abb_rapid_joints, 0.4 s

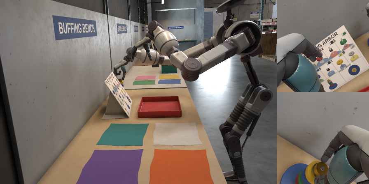R joints 83 15 -37 58 27 -72 21, 1005 -157 177, 0 -1 -100, 100 1 0, 20, tips 21 31 154, 23 87 155, 9 55 88. L joints 84 32 -39 106 41 -104 42, 776 151 376, 0 0 -100, -100 0 0, 119, tips 22 14 152, 30 -130 154, 6 -130 154. Torso joints 489. Base. Camera 615 2005 586, 10 -96 -24, -99 -9 -5
T_ROB_R: MoveAbsJ [83.3,15.0,-37.0,57.9,27.3,-72.3,21.2], vmax, fine, tool0;
T_ROB_R: g_MoveTo 19.8;
T_ROB_R: Set_thumb [20.5,30.8,153.6];
T_ROB_R: Set_index [23.4,87.3,154.8];
T_ROB_R: Set_middle [8.8,54.7,87.5];
T_ROB_L: MoveAbsJ [84.4,32.0,-38.6,105.6,41.5,-104.2,42.2], vmax, fine, tool0;
T_ROB_L: g_MoveTo 119.0;
T_ROB_L: Set_thumb [21.6,13.6,151.9];
T_ROB_L: Set_index [29.9,-129.6,153.6];
T_ROB_L: Set_middle [5.8,-130.1,154.5];
Set_torso [489.4];
Set_base [0.0,0.0,0.0];

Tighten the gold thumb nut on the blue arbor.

T_ROB_R: MoveAbsJ [83.3,15.0,-37.0,57.8,27.3,-72.3,21.2], vmax, fine, tool0;
T_ROB_R: g_MoveTo 3.9;
T_ROB_R: Set_thumb [-0.2,42.5,152.9];
T_ROB_R: Set_index [44.1,76.6,155.0];
T_ROB_R: Set_middle [8.8,54.6,86.8];
Set_base [-0.1,-0.1,0.0];
